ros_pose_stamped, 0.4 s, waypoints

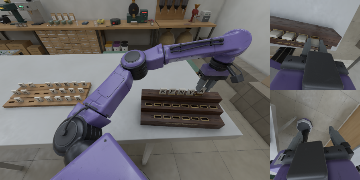R 431 -520 1386, 0 0 -100, -17 -99 0, 94. L 582 70 1212, 0 0 -100, 67 -74 0, 29. Base. Head 45 46. Camera 107 57 1558, 49 49 -72, 71 -71 0
right_pose: {position: {x: 0.4309, y: -0.5196, z: 1.3862}, orientation: {x: -0.996, y: 0.084, z: 0.000, w: 0.001}}
right_gripper: {position: 0.0940}
left_pose: {position: {x: 0.5822, y: 0.0704, z: 1.2124}, orientation: {x: -0.933, y: -0.360, z: -0.001, w: 0.000}}
left_gripper: {position: 0.0287}
base: {forward: 0.0000, left: 0.0000, turn_left: 0.000}
head: {pan: 0.788, tilt: 0.803}

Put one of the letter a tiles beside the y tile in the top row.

right_pose: {position: {x: 0.4309, y: -0.5187, z: 1.3863}, orientation: {x: -0.996, y: 0.086, z: -0.001, w: 0.000}}
left_pose: {position: {x: 0.5822, y: 0.0704, z: 1.2024}, orientation: {x: -0.934, y: -0.358, z: 0.000, w: 0.001}}
left_gripper: {position: 0.0137}
base: {forward: 0.0000, left: 0.0000, turn_left: -0.001}
head: {pan: 0.785, tilt: 0.801}
